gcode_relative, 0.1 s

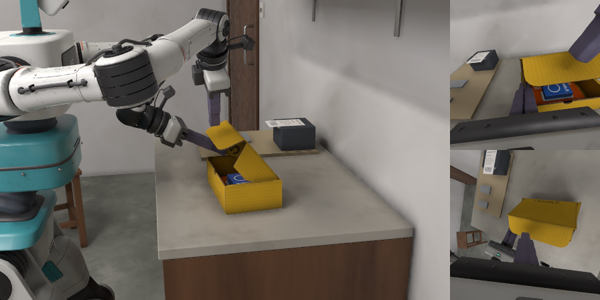R 476 -62 1038, 5 45 -89, 11 -89 -45, 0. L 503 29 934, 88 7 -47, 9 -100 0, 2. Base. Camera 342 -1226 1337, 13 94 -31, 99 -14 -2

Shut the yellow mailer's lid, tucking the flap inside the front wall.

T1 G91 G1 X22.2 Y-3.2 Z3.3 A-0.2 B1.2 C0.2 S0.0
T2 G91 G1 X0.0 Y0.0 Z0.0 A0.0 B0.0 C0.0 S0.0
